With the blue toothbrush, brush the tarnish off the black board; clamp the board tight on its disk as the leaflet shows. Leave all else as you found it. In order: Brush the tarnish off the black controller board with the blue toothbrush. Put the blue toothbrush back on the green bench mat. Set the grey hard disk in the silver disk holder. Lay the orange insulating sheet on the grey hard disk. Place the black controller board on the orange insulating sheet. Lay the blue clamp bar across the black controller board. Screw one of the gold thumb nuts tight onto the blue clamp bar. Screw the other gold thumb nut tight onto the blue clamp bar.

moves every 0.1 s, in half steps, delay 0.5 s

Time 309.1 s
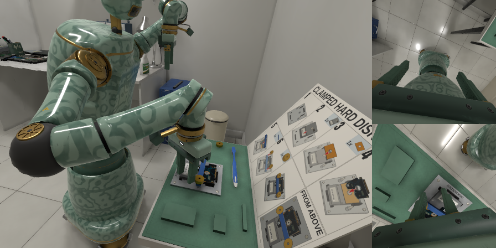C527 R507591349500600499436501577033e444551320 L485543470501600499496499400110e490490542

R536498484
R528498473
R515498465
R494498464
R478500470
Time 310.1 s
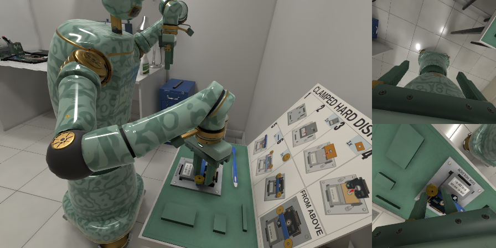C527 R518591347500600500436500576033e454556324 L486543470501600499496499400110e490490542

hold
hold
R500498500500508500500
R500500500500546500500
R498500499500588500500
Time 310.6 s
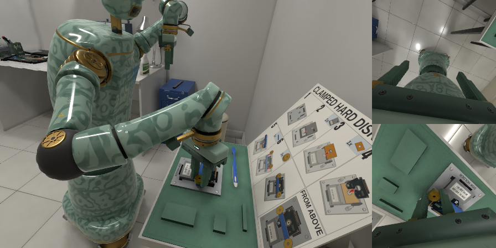C527 R516591346500600500435500576025e451555322 L486543470501600499496499400110e490490542

R498500499500608500500
R498498499500610500500
R500498500499610502500
R500498500499610502500
R500498500500610500500
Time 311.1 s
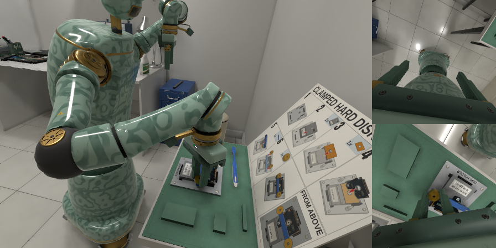C527 R516591346500600500456500590025e451554322 L485543470501600499496499400110e490490542

R498498499500610500500
R498498499500610500500
R499498502500610500500
R499498502500610500500
R500498500500610500500
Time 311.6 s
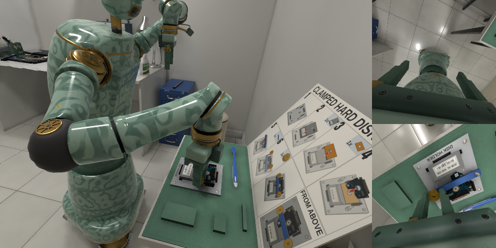C527 R516591345499600499555501584025e450549321 L486543470501600499496499400110e490490542

R500498500500610500500
R498498499500612500500
R498498499500612500500
R499498502500612500500
R499498502500612500500
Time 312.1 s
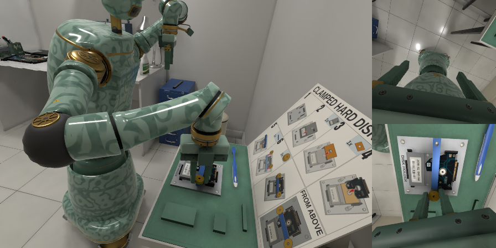C527 R516591346500600500600500495024e450546320 L486543470501600499496499400110e490490542

R500498500500604500500
R498500499500564500500
R498500499500524500500
hold
hold
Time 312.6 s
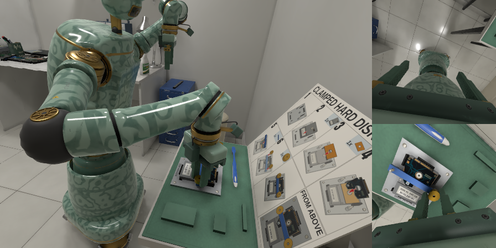C527 R516591345500600499546499411025e450544320 L486543470501600499496499400110e490490542

R499500502500518500500
R499500502500536500500
R500500500501542498500
R500498500501542498500
R498498499500540500500
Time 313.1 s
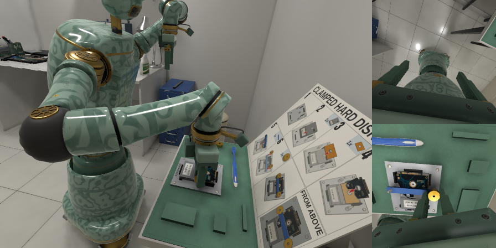C527 R516591345500600499509499400025e450543320 L486543470501600499496499400110e490490542

R497498501500540500500
R499498502500542500500
R500498500500542500500
R500498500502542501500
R500498500500540500500
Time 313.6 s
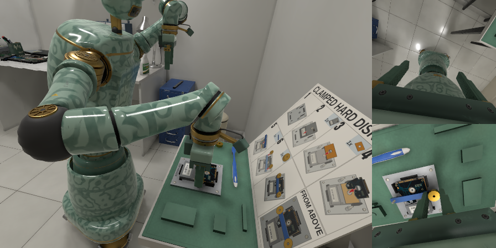C527 R516591345500600500476500403025e449542320 L486543470501600499496499400110e490490542

R500498500500524500500
R499500502500508500500
hold
hold
R497500501500502500510
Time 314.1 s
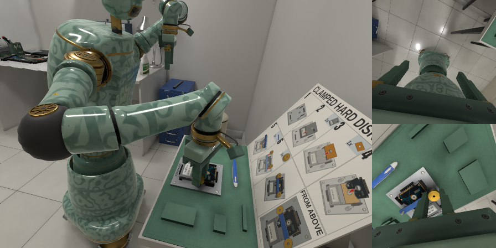C527 R516591345500600500441500419025e449542320 L486543470501600499496499400110e490490542

R497500501500502500508
R499500502500500500500
R500498500
R500492500
R498482499
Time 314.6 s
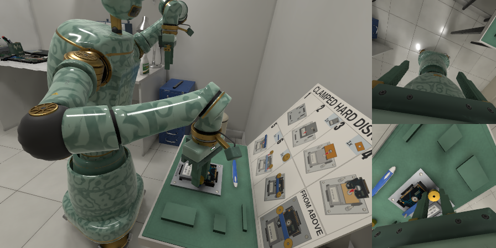C527 R516591345500600499436499423025e449542320 L486543470501600499496499400110e490490542

R501474506500496500509
R506468518500488500500
R511474528500466500500
R514484534500432500500
R517494541500410500500
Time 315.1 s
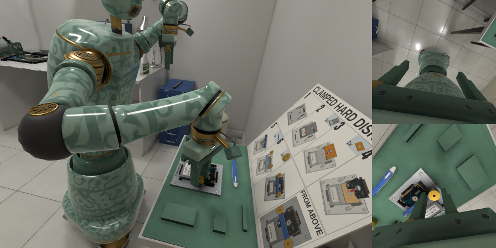C527 R516590346500600500436499423033e450542320 L486543470501600499496499400110e490490542

R520500548500402500500
R522502551500402500500
R523500554501402498500
R522502556501402498500
R522502556500404500500e547530531
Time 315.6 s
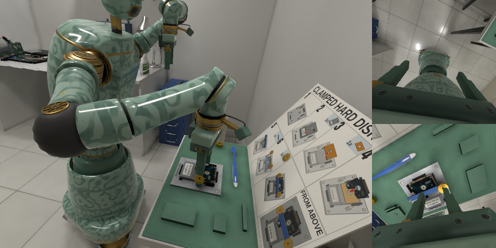C527 R519584352500600500468500405042e454541321 L486543470501600499496499400110e490490542

R523502554500404500500e546532536
R521502553500404500500e543528536
R521500553498402499500e542516535
R523500554498402499500e540506534
R523500554500402500500e540502534
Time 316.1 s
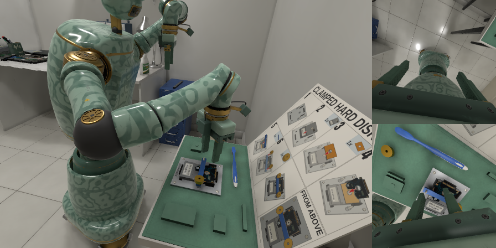C527 R525584366500600500557500418042e466546327 L486543470501600499496499400110e490490542

R523502554501402498500e537502535
R523502554501404498500e535504538
R521500553500404500500e534504540
R518502547498412499500e530500535
R516502536499434497500e521504527
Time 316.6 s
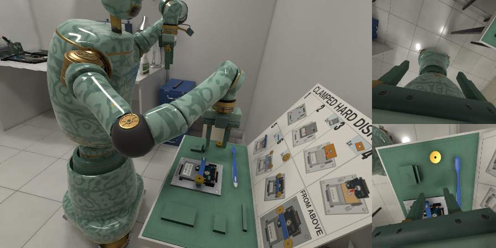C527 R532585381499600499600501496042e478552337 L486543470501600499496499400110e490490542

R510498522501458498500
hold
R501498503
hold
R497500501500500500500
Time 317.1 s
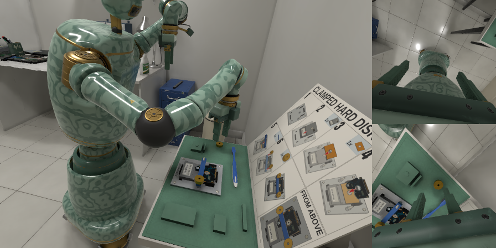C527 R538586395499600499568501574042e488552347 L486543470501600499496499400110e490490542

hold
R498498499
R500506500
R499522502
R499534502
R499536502
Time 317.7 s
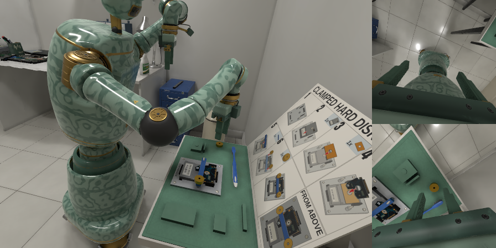C527 R539586397500600499558501582042e490553350 L486543470501600499496499400110e490490542

R499532502
R497526501
R497518501
R500510500
R500502500
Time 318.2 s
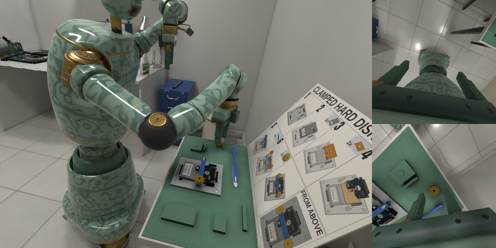C527 R539591397499600499558501582042e489556351 L486543470501600499496499400110e490490542

hold
R497498501500500500472
hold
R500498500
hold
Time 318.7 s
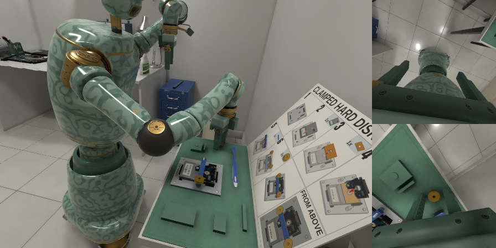C527 R539597397499600499558501582042e488561351 L486543470501600499496499400110e490490542

hold
hold
R497476501
R497454498501496498500
R489450484500474500500
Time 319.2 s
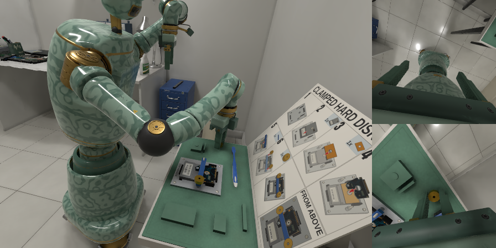C527 R539597397499600499558501582023e488561351 L486543470501600499496499400110e490490542

R479462469500448500500e486474470
R476476462500426500500e475482464
R474490458500410500500e473490464
R472496457500404500500e466496463
R471500456499404502500e464498464
R468498452499402502500e463498465
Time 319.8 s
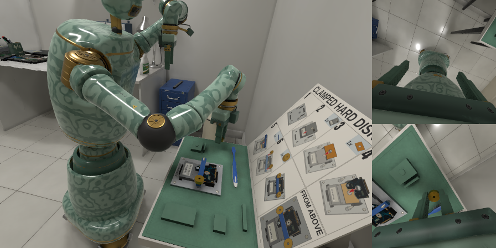C527 R538590396500600499551501586023e488556349 L486543470501600499496499400110e490490542

R468498452500402500500e458502465
R471500452500402500500e459500468
R472500454499406502500
R473498460499416502500
R479498469500434500500
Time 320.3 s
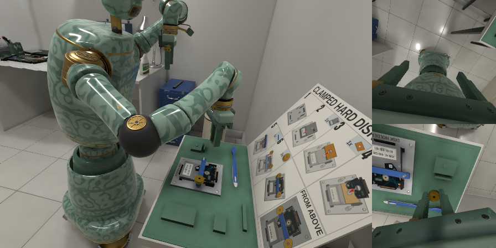C527 R531587385500600499471501596023e480553339 L486543470501600499496499400110e490490542

R490500482498462499500
R495500492
hold
hold
R499500502
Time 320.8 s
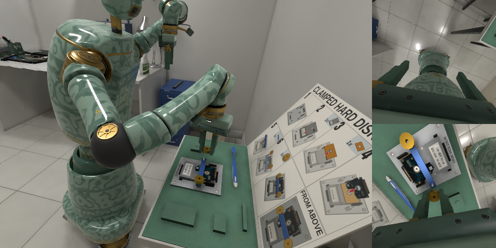C527 R523586372500600500408500538023e469555331 L486543470501600499496499400110e490490542

R500504500
R500506500
R500508500
R499510502
R499512502
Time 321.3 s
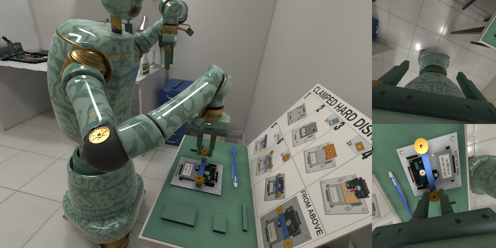C527 R522586369500600499403501522023e467556330 L486543470501600499496499400110e490490542

R498510499
R498508499
hold
R499500502
hold
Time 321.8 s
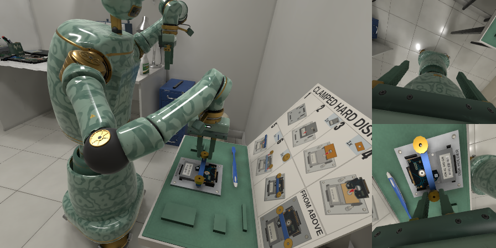C527 R522589370500600499403500522023e466557330 L486543470501600499496499400110e490490542

hold
R499500502502546501500
R499502502502586501510
R499502502500564500500
R500500500
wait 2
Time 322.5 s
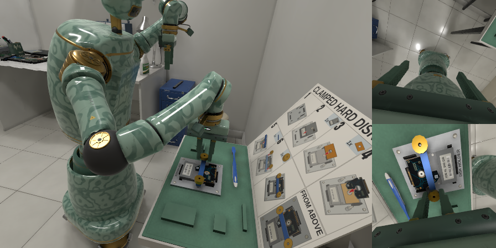C527 R522590369500600499403501522023e466559330 L486543470501600499496499400110e490490542

R493498503
R490498505
R484498495
R480498483
R472500488
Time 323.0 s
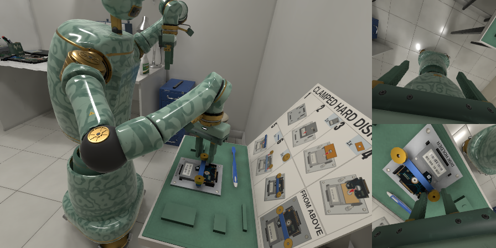C527 R522591370500600499420501560033e466556329 L486543470501600499496499400110e490490542

R467500501
R467500515
R471498524
R487498529
R502498532
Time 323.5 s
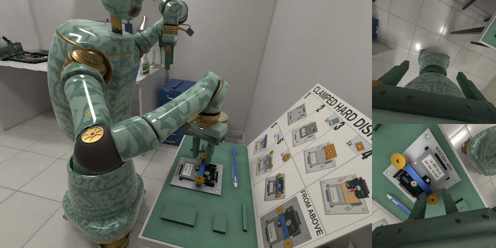C527 R519591368500600499420501560034e463555327 L486543470501600499496499400110e490490542

R513498532
R522498530
R526498523
R527498517
R531498500
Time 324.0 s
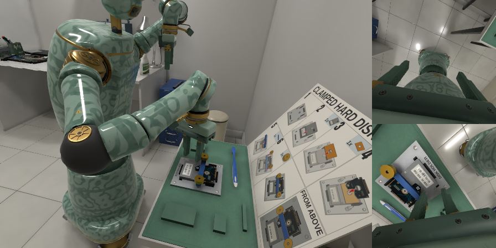C527 R512591371500600499420501560033e460554326 L485543470501600499496499400110e490490542

R531498484
R525498475
R515498472
R499500467
R483500466
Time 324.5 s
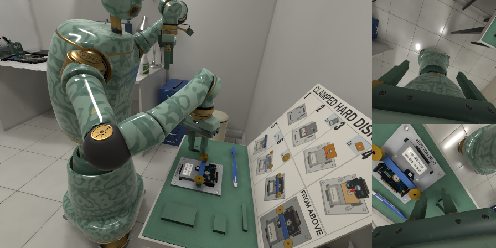C527 R517591378499600499420500560032e468555330 L485543470501600499496499400110e490490542

R476500471
R475498475
R471498487
R467500501
R467500515
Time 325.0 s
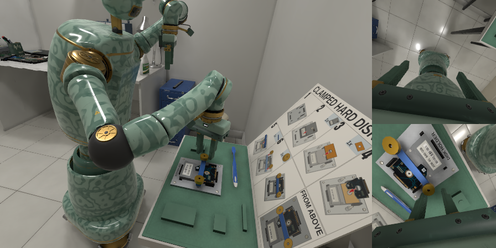C527 R523591373500600499420500559034e468556330 L486543470501600499496499400110e490490542

R471500524
R487498529
R502498532
R515498533
R522498530e531514522
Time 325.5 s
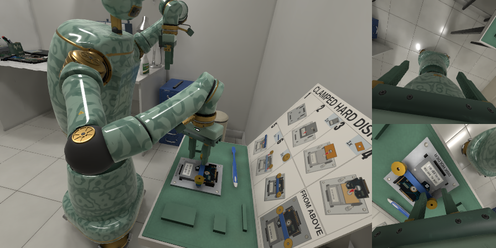C527 R516591367501600499420501560034e460554326 L486543470501600499496499400110e491490542

R527498524
R528498515
R531498500
R530498486
R524498477
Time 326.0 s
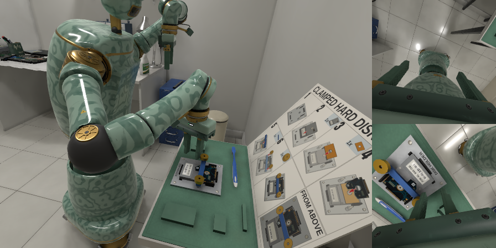C527 R513591375499600499420500560032e463554327 L485543470501600499496499400110e490490542

R515498472
R499500467
R484500469
R484500483
R491498495
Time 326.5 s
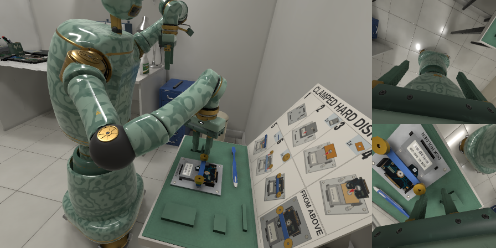C527 R521591377499600499420500560032e469556332 L486543470501600499496499400110e490490542

hold
hold
R487498490
R479498480
R472498488
